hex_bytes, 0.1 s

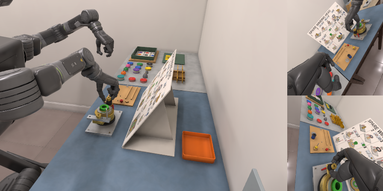R -141 439 740, 0 100 -1, 77 0 64, 21, tips 15 29 124, 24 65 126, 7 65 125, -10 40 66, -22 39 59. L -201 360 1044, 0 100 0, -82 0 58, 18, tips 16 -23 107, 17 -70 108, 6 -44 74, -10 -40 66, -22 -39 59. Base. Camera 533, 2 50 87, 100 -3 0

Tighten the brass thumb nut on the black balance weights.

8008008007F6802617C6D800800800800800800800800800800800800800800800800800800800800800CE3800800800800800800800800800800800800800800800800800800
